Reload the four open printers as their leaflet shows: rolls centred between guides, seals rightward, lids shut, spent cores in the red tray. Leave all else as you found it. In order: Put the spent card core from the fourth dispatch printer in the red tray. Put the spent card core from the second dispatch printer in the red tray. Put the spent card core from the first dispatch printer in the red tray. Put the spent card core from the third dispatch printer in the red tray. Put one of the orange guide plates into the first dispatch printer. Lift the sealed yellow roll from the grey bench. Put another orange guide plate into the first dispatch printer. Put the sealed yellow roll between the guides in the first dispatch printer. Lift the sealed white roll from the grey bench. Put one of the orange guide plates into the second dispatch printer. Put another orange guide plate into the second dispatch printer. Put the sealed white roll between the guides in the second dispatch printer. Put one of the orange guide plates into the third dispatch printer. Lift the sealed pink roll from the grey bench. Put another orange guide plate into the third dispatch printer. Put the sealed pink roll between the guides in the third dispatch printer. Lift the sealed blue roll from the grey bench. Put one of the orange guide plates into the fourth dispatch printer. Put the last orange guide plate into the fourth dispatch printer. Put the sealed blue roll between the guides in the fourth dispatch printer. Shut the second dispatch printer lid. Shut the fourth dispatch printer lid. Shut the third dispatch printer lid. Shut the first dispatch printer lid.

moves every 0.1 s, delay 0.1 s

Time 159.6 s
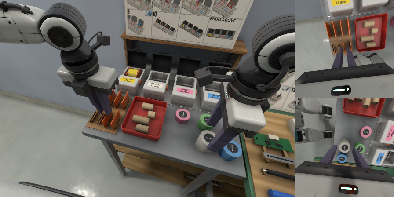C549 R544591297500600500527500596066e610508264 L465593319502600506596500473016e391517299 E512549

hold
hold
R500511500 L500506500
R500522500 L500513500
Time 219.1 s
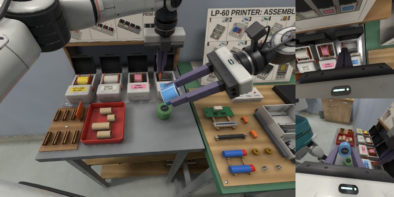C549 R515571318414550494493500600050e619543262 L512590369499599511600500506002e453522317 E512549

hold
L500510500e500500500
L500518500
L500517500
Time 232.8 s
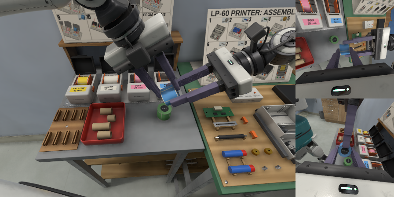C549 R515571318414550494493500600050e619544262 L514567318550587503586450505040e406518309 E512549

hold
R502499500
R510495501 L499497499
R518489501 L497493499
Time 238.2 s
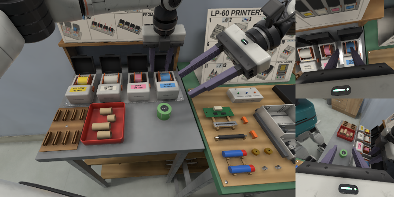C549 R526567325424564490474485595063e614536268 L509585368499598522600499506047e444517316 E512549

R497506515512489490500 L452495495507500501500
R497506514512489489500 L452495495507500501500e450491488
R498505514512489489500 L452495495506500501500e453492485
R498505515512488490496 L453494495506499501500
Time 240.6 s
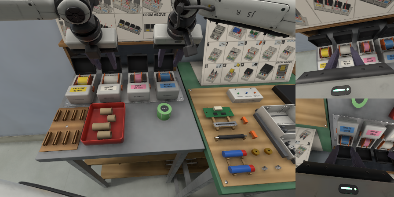C549 R519579367497590544400499495048e578518288 L461580363497589545600500506047e395515301 E512549

R500501500
hold
hold
hold
R499496514507500500500 L499496514507500500500
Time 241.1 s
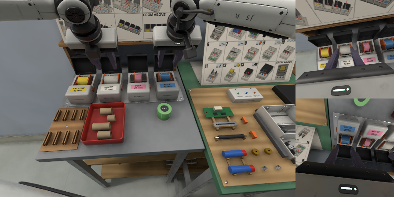C549 R519580367497589545400500494048e578519288 L461580363497589545600500506047e395515301 E512549

R498492529515500501500 L498492529515500501500e501499500
R497491534518500501500 L498491535517500501500e502499501
R498491534517500501500 L498490535518500501500
R498494533516500501500 L497493534516500501500
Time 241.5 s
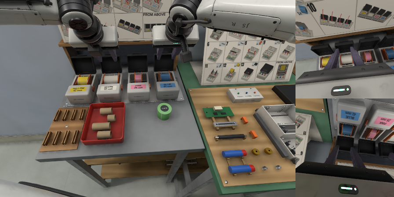C549 R518576379496578562400500494048e578519288 L460576375496578562600500507047e395514301 E512549

R497499532514500501500 L498499532514500501500
R498507526508500501500 L498506527
R499511519 L499512518
R500507505499500500500 L500507504
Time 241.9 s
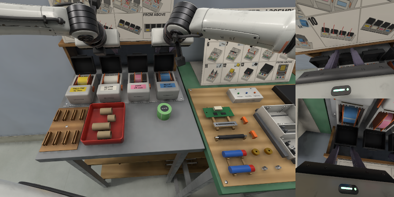C549 R517577391495568574400500494048e575523290 L459577388495568573600500507047e397518303 E512549

R501501492497500499500 L500501491497500500500
R501496482495500500500 L501496482494500499500e496492495
R502498477493500500500 L501497478493500499500e496490494
R502501473491500499500 L502501474492500500500
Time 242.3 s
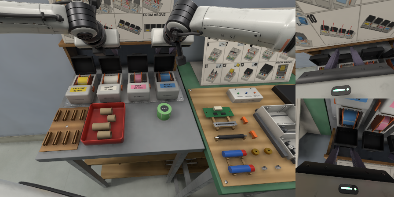C549 R517577387495571570400500494048e575523290 L459577384496571570600500507047e397517303 E512549

R502505471490500499500 L502505471490500500500
R502509471490500500500 L502508471490500499500
R502512473490500500500 L502511473490500499500
R501514476490500499500 L501514477490500499500
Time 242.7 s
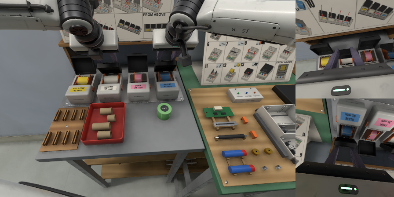C549 R518579375496580559400500494048e579520288 L460579371496580560600500507047e395515301 E512549

R501516480490500499500 L502516481490500499500
R501516485491500499500 L501516486492500500500
R501515489493500500500 L501515489493500500500
R500513493494500500500 L500513492494500500500
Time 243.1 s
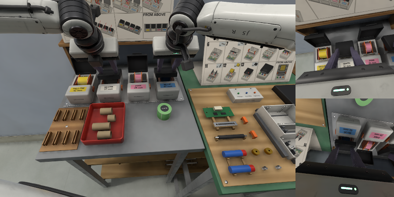C549 R519586367497588548400500494048e580521288 L461586364497587549600500506047e394517301 E512549

R500511495495500499500 L500511495495500500500
R500508497497500499500 L500508497497500500500
R501505498498500500500 L501505498498500499500e501498500
R500497499 L500497499
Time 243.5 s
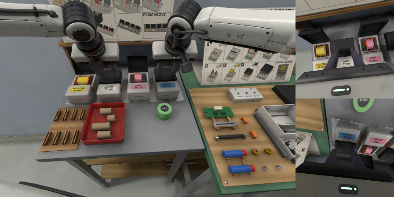C549 R519590365498590543400500494048e579523289 L461590362497590543600500506047e395518302 E512549

R497489500 L497489500
R480484500501500500500 L480484500
R462483500 L462483500501500500500
R452484500502500500500 L452485500502500500500
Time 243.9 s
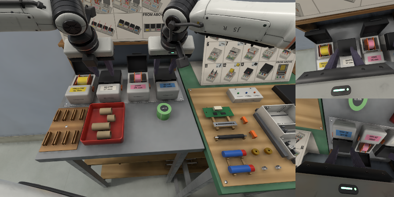C549 R513586365497590543400500494048e576521289 L455585362497590543600500506047e392517300 E512549

R451487500 L452488500
R456490500502500500500 L456490500501500501500e475507472
R463492500 L463492500501500501500
R479495500 L479495499
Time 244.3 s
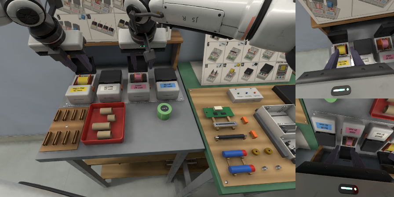C549 R493580365497589545400500494048e558519291 L435580362498589545600500506047e378521287 E512549

R493498500 L493499500
hold
hold
R499496515508500501500 L499496514508499501500
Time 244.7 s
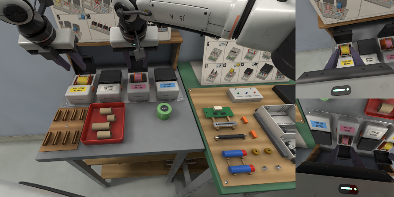C549 R489579365497589545400500494048e553519291 L432579361497589545600500506047e375522283 E512549

R498492530515500501500 L498492529515499501500
R498491535517500501500 L498491534517500501500
R498491534518500501500 L497491535518500501500
R498494534517500501500 L497494534517500501500
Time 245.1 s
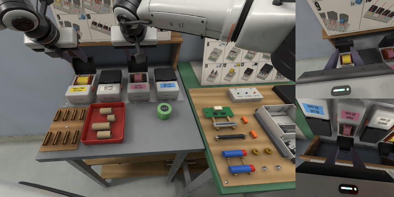C549 R489576377496578562400500494048e553519291 L431576373496578562600500507047e376523284 E512549

R498499532514500501500 L498498532514500501500
R498506527508500501500 L498506527508500501500
R499512518 L499511519
R500508504499500500500 L500508505499500499500e502497502
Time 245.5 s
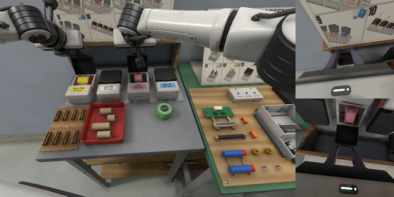C549 R488577390496567574400500494048e549523292 L430577386494567574600501507047e377525286 E512549

R500501491497500500500 L501501491497500499500
R501496482495500500500 L501496482495500500500
R501498478493500500500 L501497477493500500500
R501502474491500499500 L502501474491500499500
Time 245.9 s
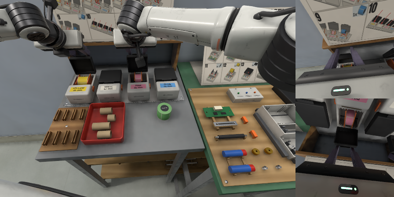C549 R488577386495571571400500494048e550523292 L430577382495571570600500507047e377524286 E512549

R502506471490500499500 L502505471490500499500
R502509471489500500500 L501509471490500499500
R502512473489500500500 L502511473490500499500
R501514477490500499500 L502514477490500499500
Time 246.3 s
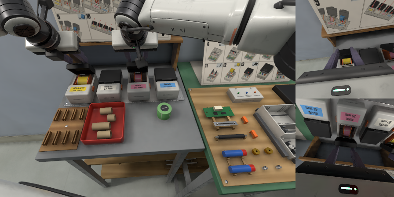C549 R489579373496580560400500494048e554520291 L431579370496580560600500507047e375524283 E512549

R501516480490500499500 L501516481490500500500
R501516485491500499500 L501516485491500500500
R501515489493500500500 L501515489493500499500
R500513492495500500500 L500514492494500499500e501497501
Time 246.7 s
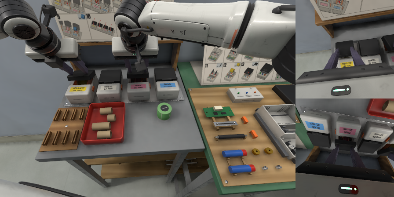C549 R490586365497588548400500494048e554521292 L432585362497587548600500507047e375525283 E512549

R500510495496500499500 L500511495496500500500e502496502
R500508497496500499500 L501507497497500500500e502499503
R500506498 L500505498
R501497500 L500497499499500500500
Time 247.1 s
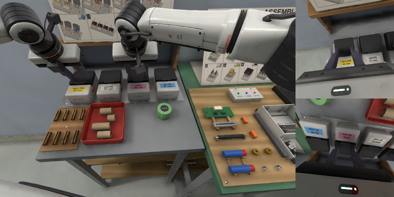C549 R490590363497590543400500494048e553524292 L432590360497590543600500507047e375525284 E512549

R501489497499500500500 L500489497499500500500
R501482486497500500500 L501483487497500500500
R501480474495500500500 L502481474495500500500
R502479468494500500500 L503478467494500499500
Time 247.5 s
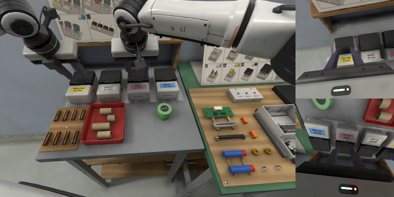C549 R490585359497592540400500493048e554522292 L432585356497592540600500507047e375524283 E512549

R503479467494500500540 L502479467494500499540
R502482471494500499540 L501482471494500500540
R502485476495500499540 L501486477495500500540
R501492486497501500532 L501492487497500500533
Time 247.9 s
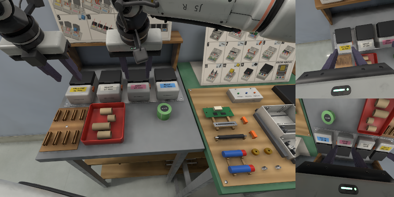C549 R491577346498594533400500493069e559515290 L433577342498594533600500506068e373524279 E512549

hold
hold
L500501500
hold
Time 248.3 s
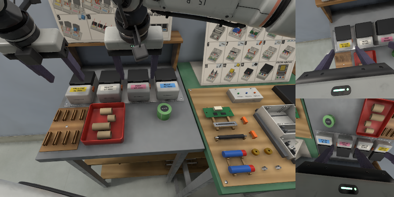C549 R491575344498595531400500494090e560514290 L433575340498595531600500507087e372523278 E512549

hold
L500500500
hold
hold
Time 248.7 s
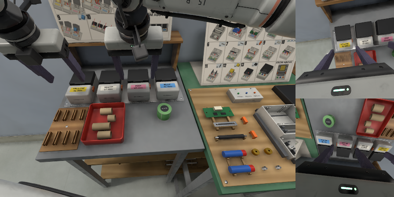C549 R491575344498595531400500494090e560514290 L433575340498595531600500507090e372523278 E512549

hold
hold
hold
hold
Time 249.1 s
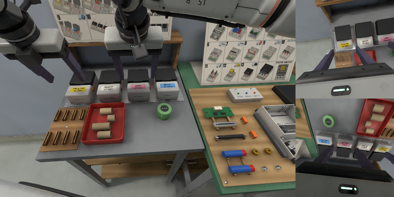C549 R491575344498595531400500494090e560514290 L433575340498595531600500507090e372523278 E512549

hold
hold
hold
hold
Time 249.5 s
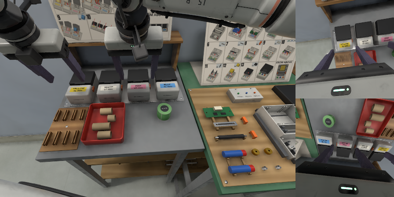C549 R491575344498595531400500494090e560514290 L433575340498595531600500507090e372523278 E512549

done
